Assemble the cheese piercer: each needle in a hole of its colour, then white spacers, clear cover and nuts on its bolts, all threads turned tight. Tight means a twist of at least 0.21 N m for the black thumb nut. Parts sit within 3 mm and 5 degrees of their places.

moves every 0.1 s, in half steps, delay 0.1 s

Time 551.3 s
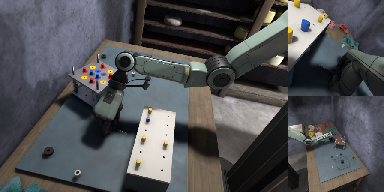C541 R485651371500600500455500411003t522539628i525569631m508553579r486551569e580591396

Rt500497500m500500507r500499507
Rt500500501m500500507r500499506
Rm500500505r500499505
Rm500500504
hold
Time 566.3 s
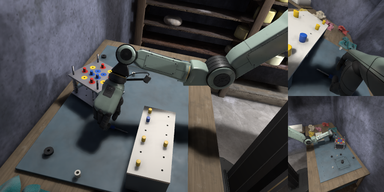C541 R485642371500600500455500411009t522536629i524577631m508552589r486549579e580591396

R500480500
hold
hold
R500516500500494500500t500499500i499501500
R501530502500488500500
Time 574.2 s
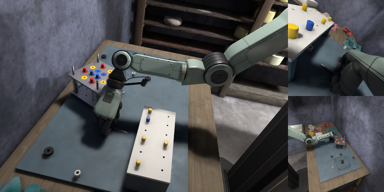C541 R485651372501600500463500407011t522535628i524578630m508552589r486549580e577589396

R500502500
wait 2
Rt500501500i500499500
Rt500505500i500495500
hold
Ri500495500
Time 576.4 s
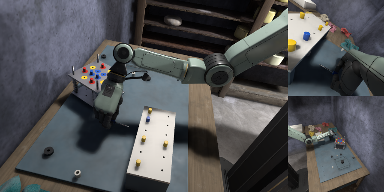C541 R485642372500600500461500408000t522541629i525567631m508553580r486550571e578590396

R499512498500510500500
R500534500500508500500
R502536499
R500526500500502500500
R500520500
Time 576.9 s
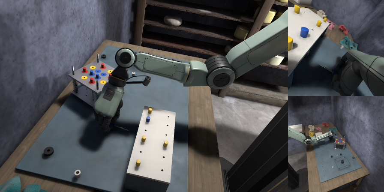C541 R485647371500600500455500411000t522541629i525567631m508554578r486550570e580591396

R500518500
R500512500
hold
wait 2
Rt500502499i500498499
Rt500501500i500499500
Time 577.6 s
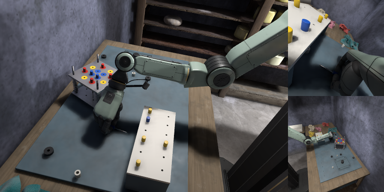C541 R485651371500600500455500411000t522541629i525567631m508554578r486550570e580591396

Rt500499500i500501500
Rt500499500
Rt500499500i500501500
Rt500498500i500501500
Rt500495500i499505500m500500501r500500501
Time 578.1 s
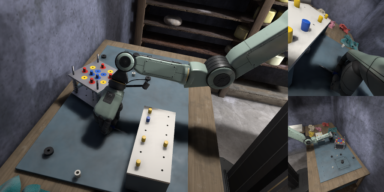C541 R485651371500600500455500411002t522540629i525569631m508554578r486550570e580591396

Rt500494500i499508499m500499505r500499505
Rt500496500m500499508r500499507
Rt501500500m500500507r500499507
Rm500500505
Rm500500503r500500503
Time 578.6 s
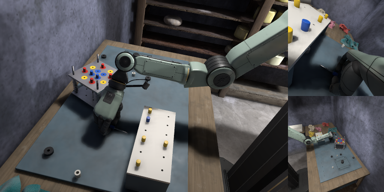C541 R485651371500600500455500411011t522534629i524577630m508553586r486549577e580591396

Rm500500502
hold
R500498500m500500501
hold
R500492500
R500478500
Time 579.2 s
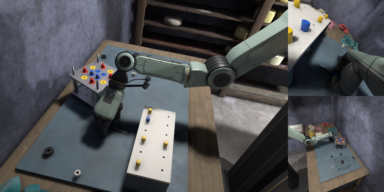C541 R485650371500600500455500411010t522535629i524577630m508553589r486549579e580591396

R500464500
R500454500
R500454500
R500460500
R500474500
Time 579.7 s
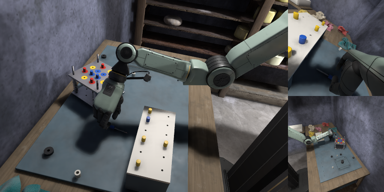C541 R485641371500600500455500411010t522535629i524577630m508553589r486549579e580591396

R500488500
hold
hold
R501516502500498500500t500499500i500501500
R500532503500494500500
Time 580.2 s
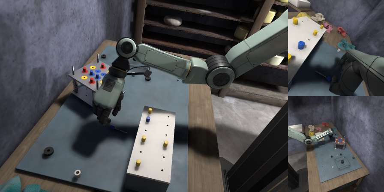C541 R485637371500600500455500411010t522535629i524577630m508553589r486549579e579591396

R500540503500492500500
R498540501500494500500
R500538500
R500532500
R500524500
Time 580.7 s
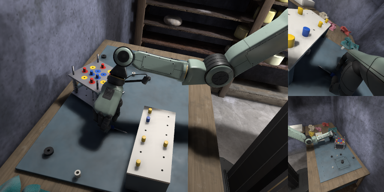C541 R485647372500600500459500409011t522535629i524578631m508553589r486549579e578590396

R500516500
R500508500
hold
hold
Rt500502500i500498500
Rt500505500i500495500
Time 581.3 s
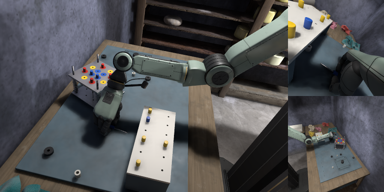C541 R485651372500600500459500409011t522535629i524578631m508553589r486549579e578590396

hold
Ri501495500
Ri501495500
Rt500501500i501495500
Rt500502500i500495500
